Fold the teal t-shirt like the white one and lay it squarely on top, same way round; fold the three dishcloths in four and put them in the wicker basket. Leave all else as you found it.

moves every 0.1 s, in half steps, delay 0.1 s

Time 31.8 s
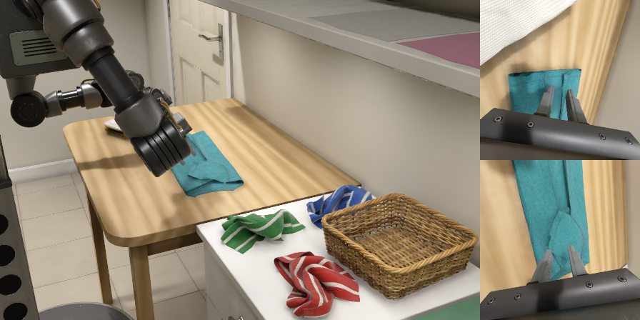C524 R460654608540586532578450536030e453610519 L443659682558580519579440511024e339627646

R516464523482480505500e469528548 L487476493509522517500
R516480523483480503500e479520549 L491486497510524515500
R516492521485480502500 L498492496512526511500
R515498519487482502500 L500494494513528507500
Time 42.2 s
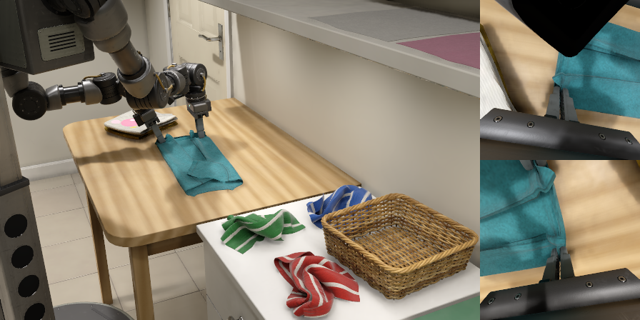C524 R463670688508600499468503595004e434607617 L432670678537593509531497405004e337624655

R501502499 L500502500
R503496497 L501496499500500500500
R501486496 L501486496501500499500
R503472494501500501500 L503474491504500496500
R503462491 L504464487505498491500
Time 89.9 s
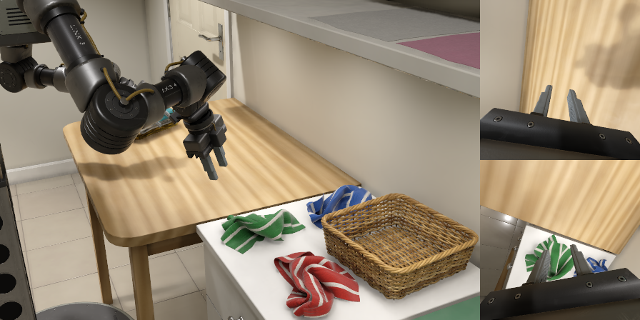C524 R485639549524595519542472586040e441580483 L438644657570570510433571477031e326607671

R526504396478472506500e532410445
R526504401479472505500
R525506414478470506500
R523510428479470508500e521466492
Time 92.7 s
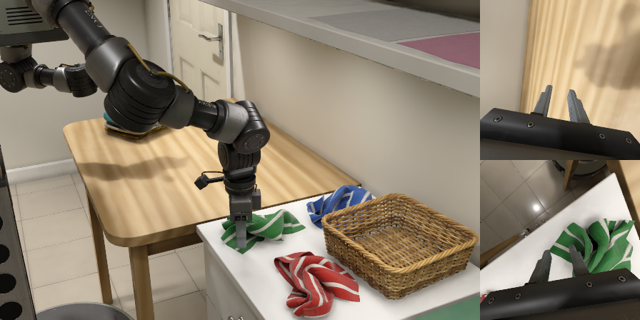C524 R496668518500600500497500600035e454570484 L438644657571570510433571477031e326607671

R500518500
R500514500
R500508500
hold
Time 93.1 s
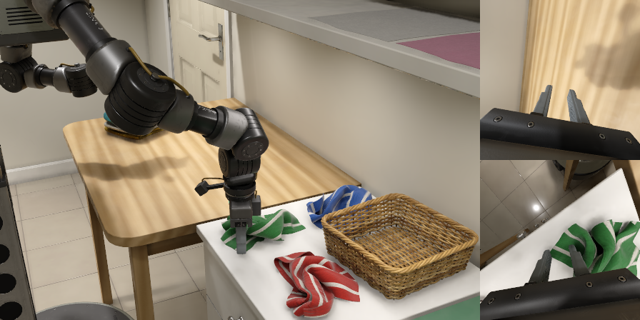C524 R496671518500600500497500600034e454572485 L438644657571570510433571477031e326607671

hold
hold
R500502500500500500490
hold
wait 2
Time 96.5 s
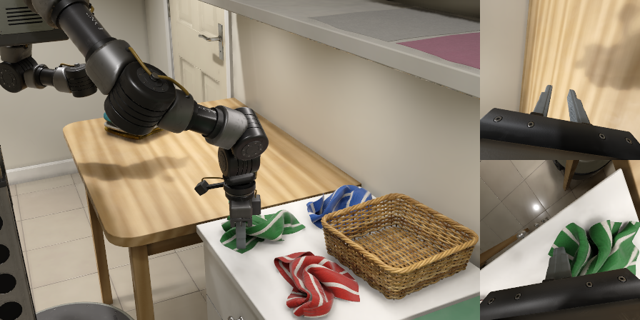C524 R496671518500600500496500600000e454572485 L438644657571570510433571477031e326607671

R500472500
R499474501
R500478500
R500484500
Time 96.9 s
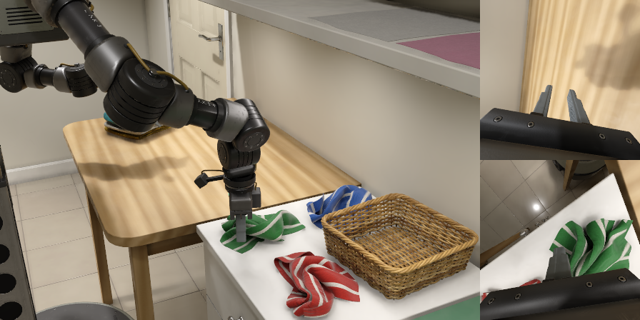C524 R496666518500600500496500600000e454569483 L438644657571570510433571477031e326607671

R500490500
hold
hold
hold
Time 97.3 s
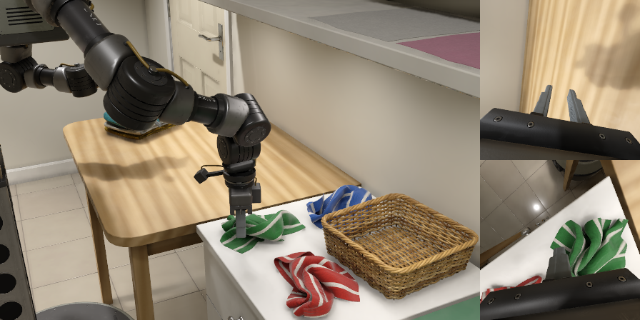C524 R496663518500600500496500600000e454568482 L438644657571570510433571477031e326607671

R499502501500494500540
R494502503500486500540
R493500504500476500540
R490500505500470500540
R490502505500464500534
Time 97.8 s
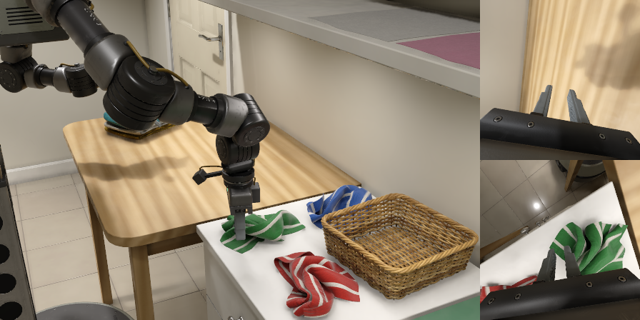C524 R496664518500600500488500599024e454568482 L438644657571570510433571477031e326607671

R489504506500462500500
R492504506500460500500
R493504504500460500500
R494504503500460500500
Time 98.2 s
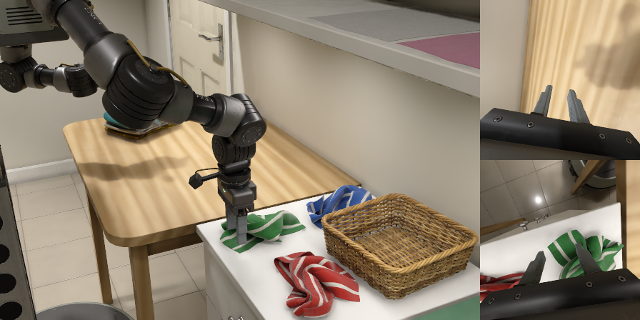C524 R494664520500600500463500593058e454568481 L438644657571570510433571477031e326607671

R493506502500462500500
R496506502500462500500
R497508500500466500500
R500512500500476500500
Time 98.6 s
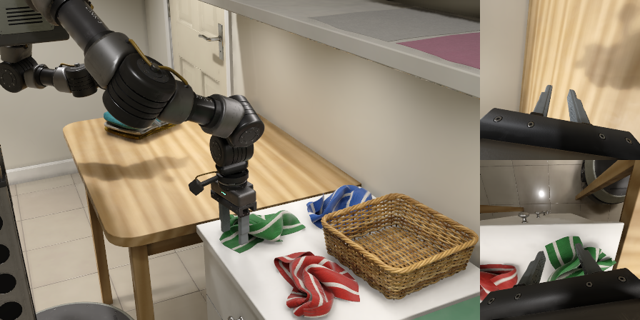C524 R492665520500600500439500579058e455567481 L438644657571570510433571477031e326607671

R500516500500486500500
R500520503500494500500
R499522501500496500500
R500520500500496500500
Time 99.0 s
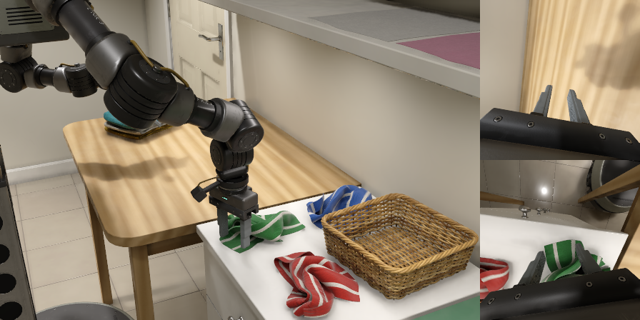C524 R493668520500600500430500571058e455568482 L438644657571570510433571477031e326607671

R500516500
R500508500500498500500
hold
hold
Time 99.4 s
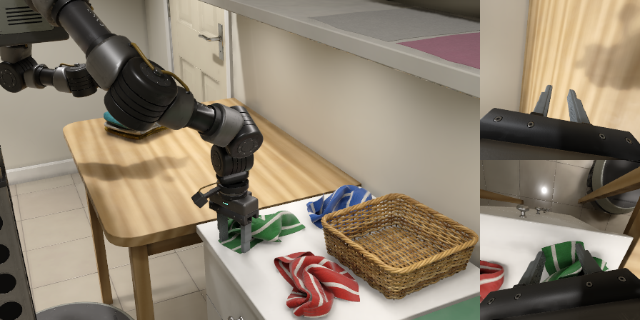C524 R493671520500600501428500570058e455569484 L438644657571570510433571477031e326607671

R499506499497500500490
hold
hold
R500506497500500500497
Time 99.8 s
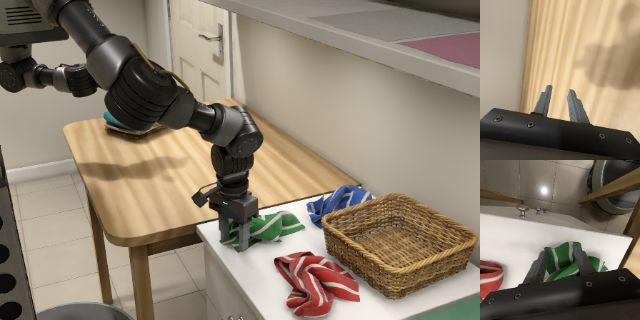C524 R492671521500600500428500569048e455570484 L438644657571570510433571477031e326607671

hold
hold
hold
hold
R500506497499500499490
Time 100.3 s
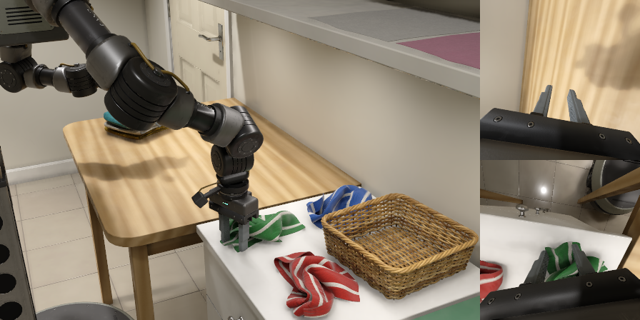C524 R492671521500600501428499569046e455569484 L438644657571570510433571477031e326607671

hold
hold
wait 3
R500506497497502500490
hold
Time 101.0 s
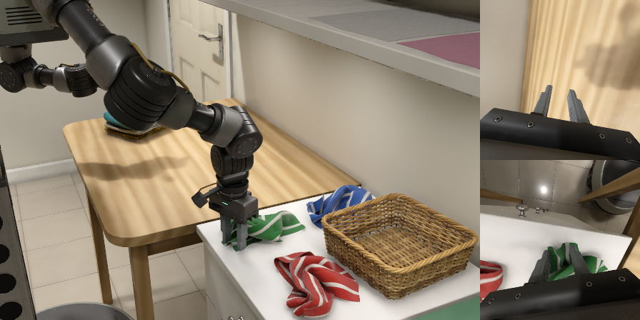C524 R492671521500600501428499569036e455569484 L438644657571570510433571477031e326607671

hold
hold
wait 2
R500506497499500499490
R500506497499500499490
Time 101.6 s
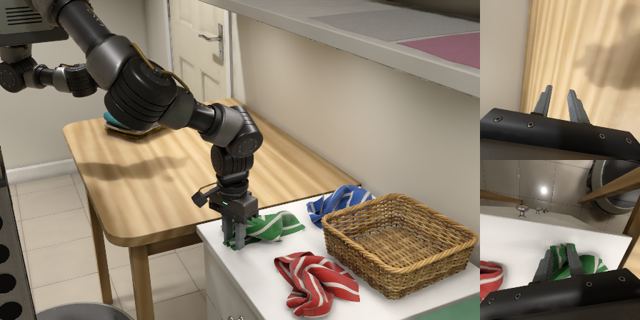C524 R492671521500600501428499570026e455570484 L438644657571570510433571477031e326607671

R500506497497500500497
hold
hold
R500506497500500500500
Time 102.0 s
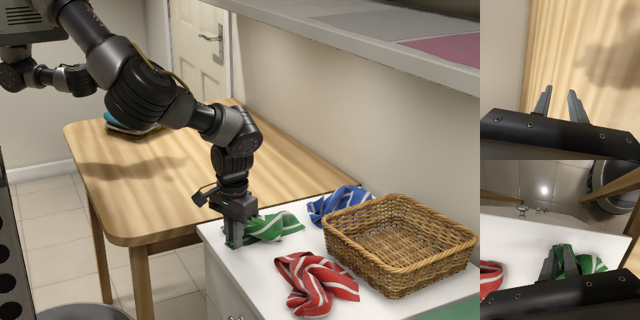C524 R492671521500600500428500569014e455570484 L438644657571570510433571477031e326607671

hold
hold
R501506496499500499493
R500506497499500499493
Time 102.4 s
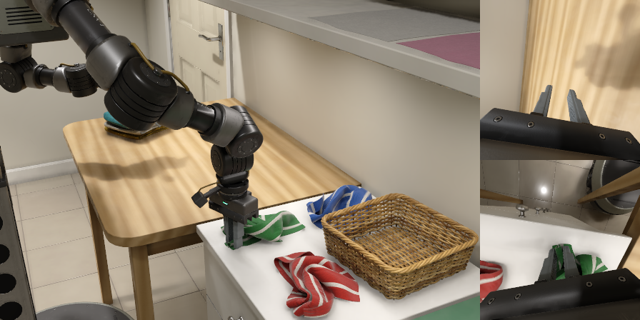C524 R492671521500600501428499569014e455570484 L438644657571570510433571477031e326607671

R500506497497500500493
R500506497497500500494
R500506497500500500495
R500506497500502500495
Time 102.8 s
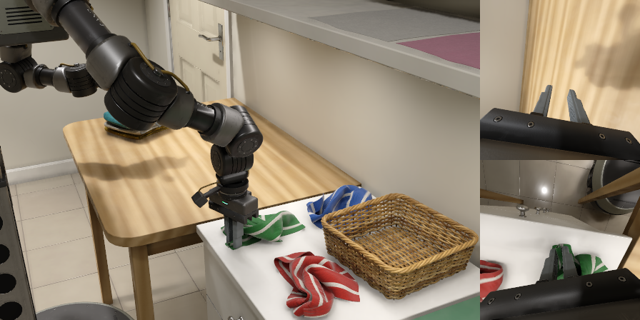C524 R492671521500600500428500569010e455570484 L438644657571570510433571477031e326607671

R500506497499502499495
R500506497497500500500
hold
hold
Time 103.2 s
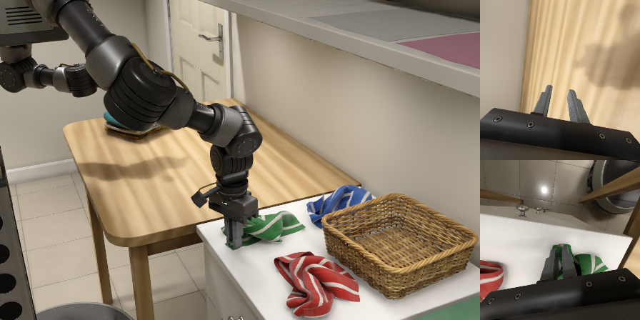C524 R492671521500600500428500569009e455570484 L438644657571570510433571477031e326607671

R501494499
R500480500
R500460503
R499446507
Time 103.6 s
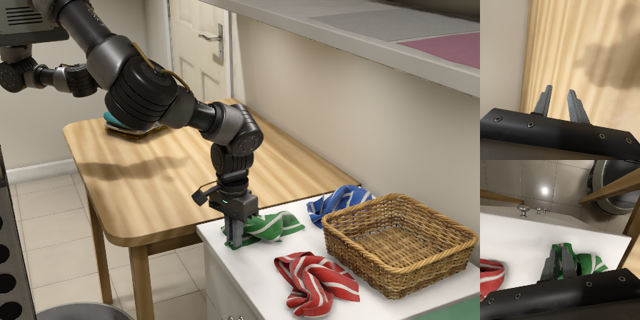C524 R492669520500600500428500569009e455569483 L438644657571570510433571477031e326607671

R498438514
R498438517500500500500
R499438521503500497500
R501438523504500493500
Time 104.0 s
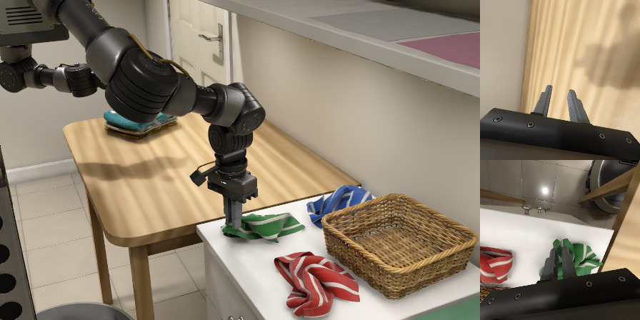C524 R492658523500600500428500569009e456564480 L438644657571570510433571477031e326607671

R500438527504500490500e506470481
R500440533505500488500e512466487
R500444535504500490500e515468492
R500450535504500490500e518468498
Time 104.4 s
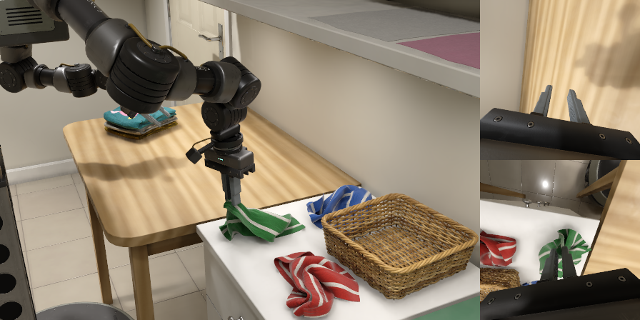C524 R492646528507600502428503569009e458558477 L438644657571570510433571477031e326607671

R501460531504500493500e518472501
R502470524503500494500e514482502
R500484511
hold
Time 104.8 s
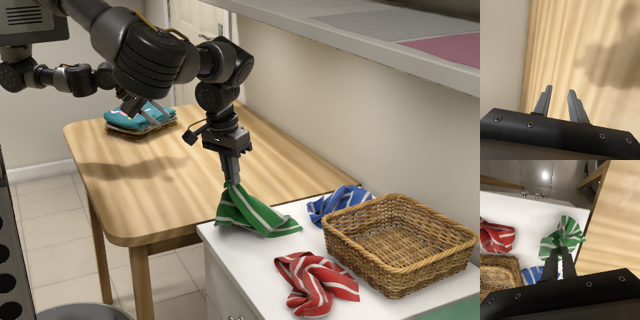C524 R493637534513599505428506570009e461553477 L438644657571570510433571477031e326607671

R499500501
hold
hold
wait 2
R498498514503496497500
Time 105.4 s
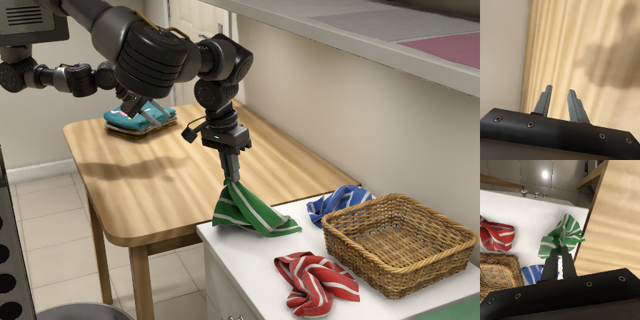C524 R492636535513599505428506570009e461553477 L438644657571570510433571477031e326607671

R497496530504490493500
R495490550505484486500
R494488562505482483500
R491484571508478480500
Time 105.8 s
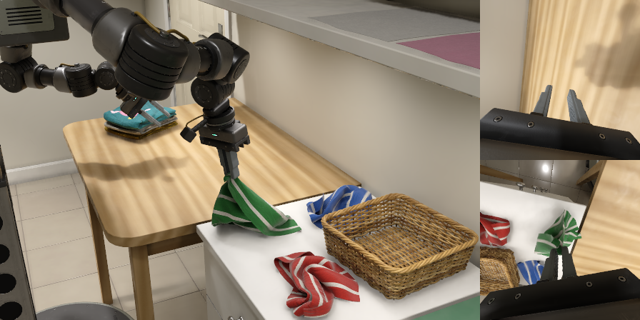C524 R492636540518598508425508565009e461554478 L438644657571570510433571477031e326607671

R491480574509476478500
R490476575508474477500
R491474574508474477500
R493472572511476480500
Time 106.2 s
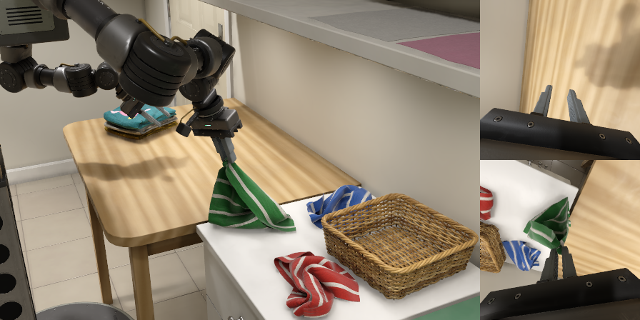C524 R490632554530594516417517553009e462558482 L438644657571570510433571477031e326607671

R493470570515478481500
R492466567519478482500
R494460565522478485500
R495454564525478485500
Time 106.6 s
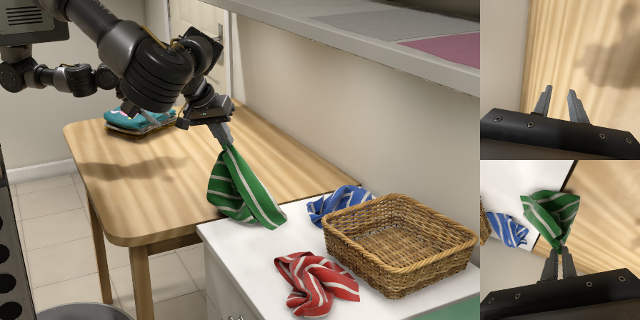C524 R489626568538587530412524542009e461562484 L438644657571570510433571477031e326607671

R495450564526478486500
R494448562526478486500
R494446562525478488500
R491446560525478488500
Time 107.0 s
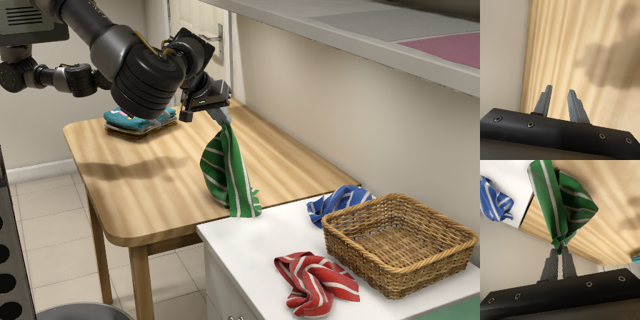C524 R488616581540577550409527532009e458564481 L438644657571570510433571477031e326607671

R489448561525478488500
R482452560524480486500e490514505
R478454562519480485500
R475458562506482481500
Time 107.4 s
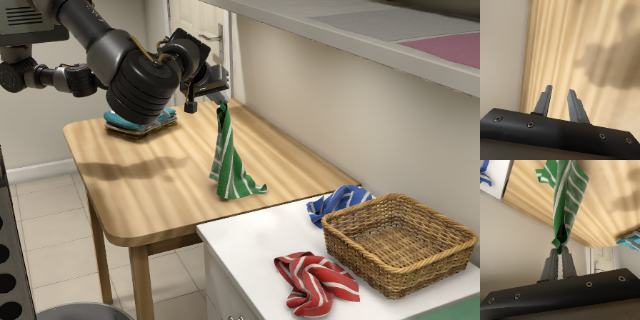C524 R486606593538564567408530523009e456566482 L438644657571570510433571477031e326607671

R474462560496484477500
R471462563491484475500
R470466565489484476500
R470468562489486479500
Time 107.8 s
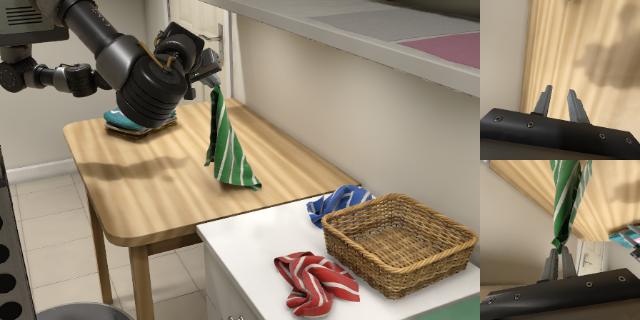C524 R481598605538558572411543512009e459571491 L438644657571570510433571477031e326607671

R471472555491488481500
R475478545492490482500
R480486533494492486500
R488492519
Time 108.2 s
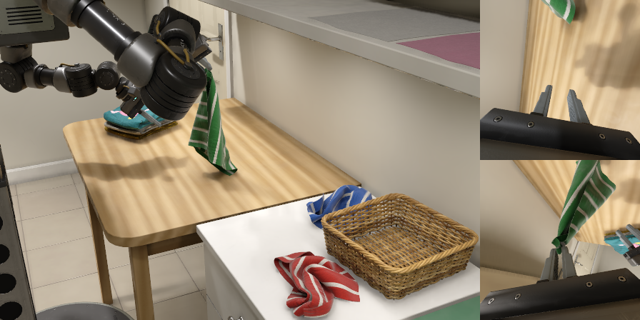C524 R475592617540557572417556502009e467572506 L438644657571570510433571477031e326607671

hold
hold
R501500499
hold
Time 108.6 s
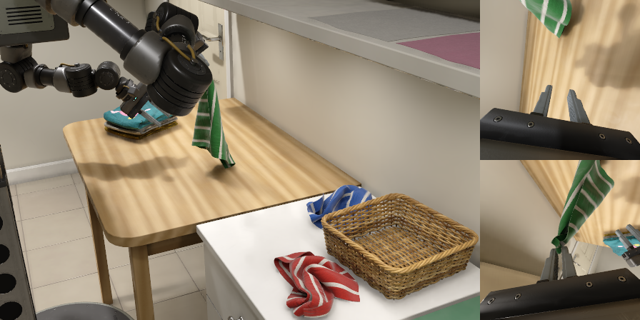C524 R473591619541557572419559499009e469572510 L438644657571570510433571477031e326607671

hold
hold
hold
hold
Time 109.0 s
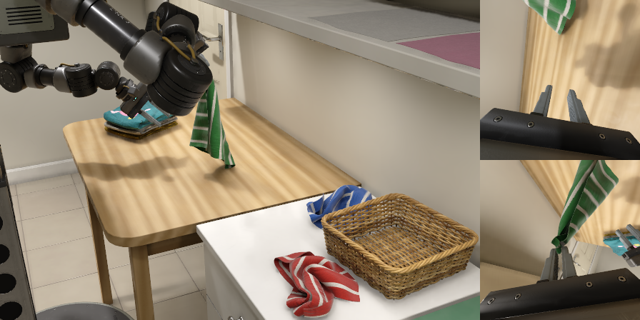C524 R473591619540557572419559499009e469572510 L438644657571570510433571477031e326607671

hold
hold
hold
hold
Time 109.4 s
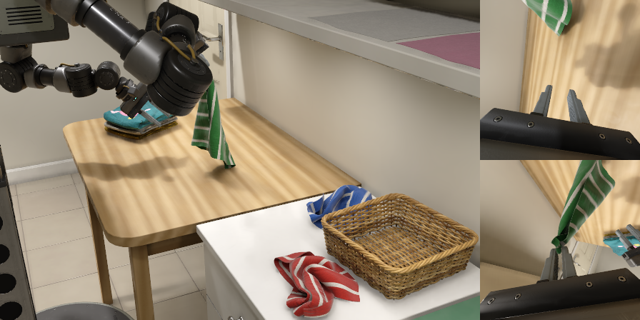C524 R474591619540557572419559499009e469572510 L438644657571570510433571477031e326607671

hold
hold
hold
hold
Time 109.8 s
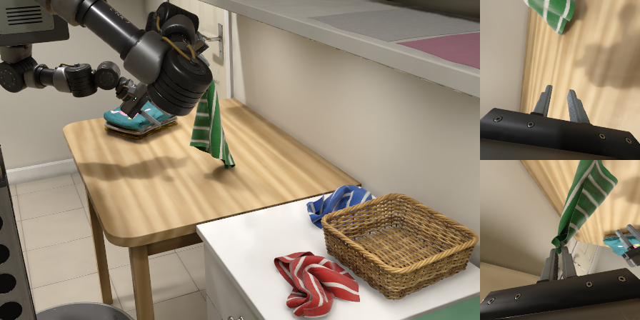C524 R474591619540557572419558499009e469572510 L438644657571570510433571477031e326607671

hold
hold
hold
hold
